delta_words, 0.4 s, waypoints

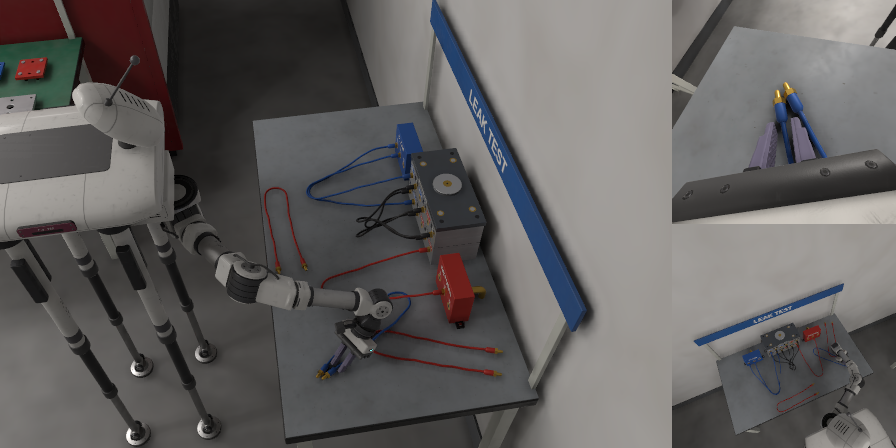R -19 1604 834, -49 77 -40, -64 0 77, 21. Base. Camera 1621, -1 76 64, 100 2 0

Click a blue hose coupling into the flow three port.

R right 0 tipaway 0 open 19
